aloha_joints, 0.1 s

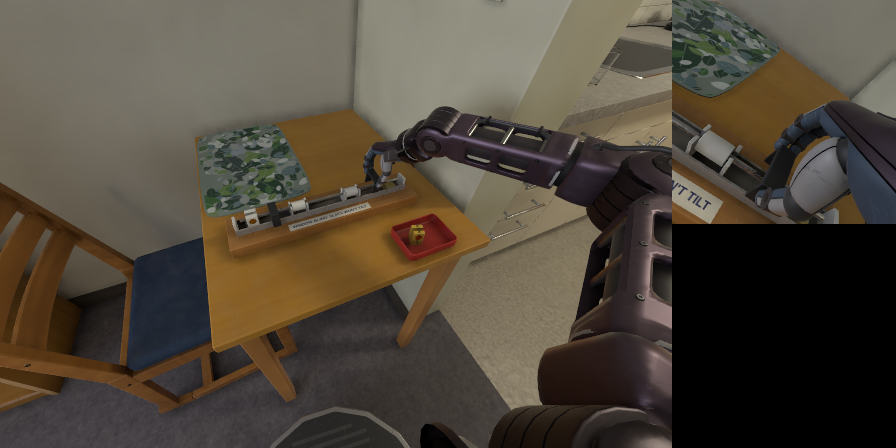R joints 98 61 -101 96 77 -43 38, 586 -236 837, 10 18 -98, 98 14 12, 37, tips 13 14 104, 19 64 105, 4 64 105, -8 34 48, -18 35 43. Torso joints 487. Base. Head -15 47. Camera 128 -23 1208, 66 -17 -73, -26 -97 0
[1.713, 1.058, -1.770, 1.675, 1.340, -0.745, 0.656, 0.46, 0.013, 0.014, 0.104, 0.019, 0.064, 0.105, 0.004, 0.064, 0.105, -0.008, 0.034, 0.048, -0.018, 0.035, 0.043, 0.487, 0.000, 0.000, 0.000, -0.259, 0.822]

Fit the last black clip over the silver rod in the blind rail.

[1.722, 1.043, -1.780, 1.690, 1.278, -0.778, 0.689, 0.28, 0.016, 0.052, 0.090, 0.018, 0.046, 0.101, 0.004, 0.045, 0.098, -0.008, 0.034, 0.048, -0.018, 0.035, 0.043, 0.487, 0.000, 0.000, 0.000, -0.259, 0.822]
